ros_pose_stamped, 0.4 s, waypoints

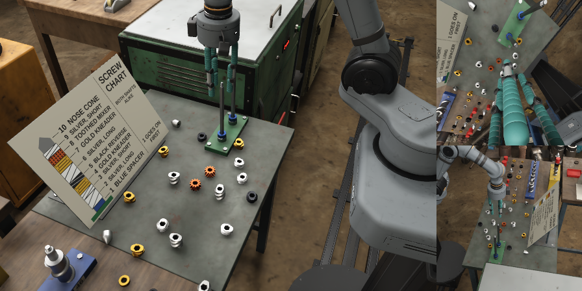R 520 -148 271, 0 0 -100, -36 -93 0, 43. Base. Camera 265 612 841, 23 -67 -70, -95 -32 -1
pose: {position: {x: 0.5196, y: -0.1483, z: 0.2714}, orientation: {x: -0.983, y: 0.182, z: 0.002, w: 0.001}}
gripper: {position: 0.0427}
base: {forward: 0.0000, left: 0.0000, turn_left: 0.000}

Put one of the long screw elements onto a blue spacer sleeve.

pose: {position: {x: 0.5080, y: -0.1126, z: 0.2371}, orientation: {x: -0.999, y: -0.046, z: 0.003, w: 0.003}}
